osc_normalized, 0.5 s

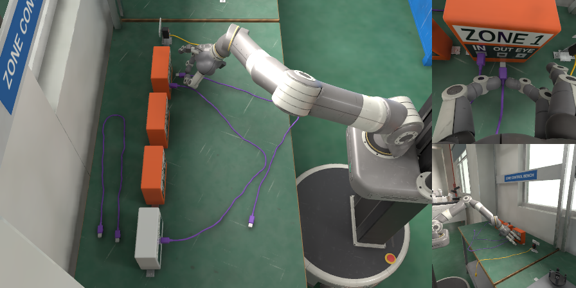R 736 -268 906, 63 -6 -78, 3 -99 10, 8, tips 0 -18 159, 30 95 176, 0 13 161, -30 95 176. Camera 547 765 2192, 4 -50 -87, -100 -8 1

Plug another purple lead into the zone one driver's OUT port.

[0.065, 0.010, -0.010, 0.048, -0.007, -0.002, 1.00, 0.000, -0.034, 0.025, 0.000, 0.001, 0.001, 0.000, 0.050, 0.041, 0.000, 0.005, 0.001]
